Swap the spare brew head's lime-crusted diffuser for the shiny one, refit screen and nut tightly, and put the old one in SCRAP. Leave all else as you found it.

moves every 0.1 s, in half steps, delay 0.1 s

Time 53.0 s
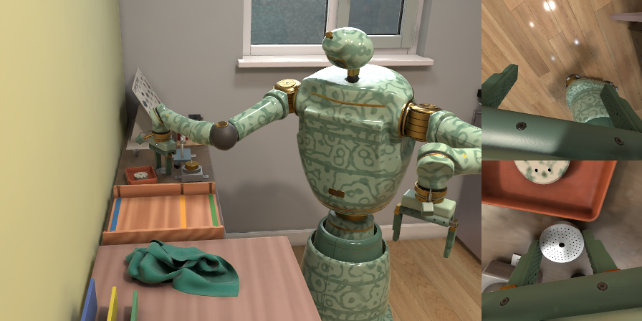C523 R431692683500600500433500574054e489640640 L612662512499600500418499557110e673617550

R516420497
R535426492500498500500
R560448484500494500500
R581474477500490498500
R589492475502490498500
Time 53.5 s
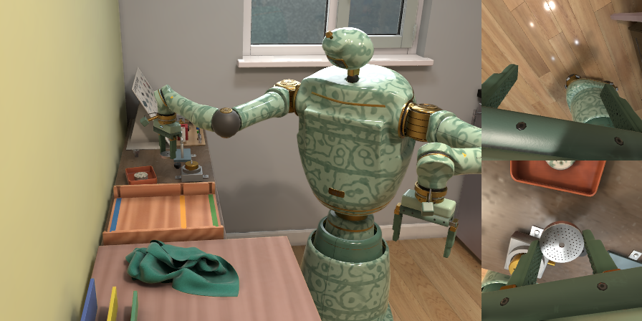C523 R438675681499600500431499573054e492627634 L612662512499600500418500557110e673617550

R588498478502490498500e563484453
R570502485500492498500
R545508491
R522508497500498498500
R508504499
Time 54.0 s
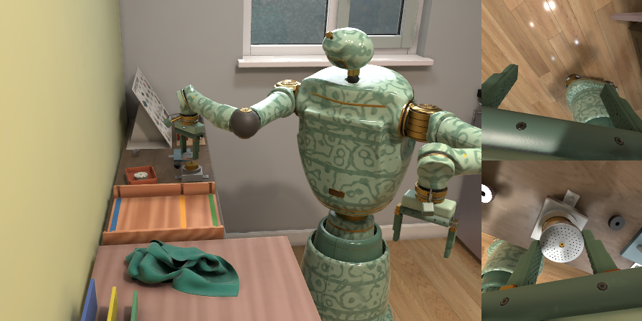C523 R457674676499600500426499567054e506624623 L612662512499600500418499557110e673617550

hold
hold
hold
R500510500
R500522500
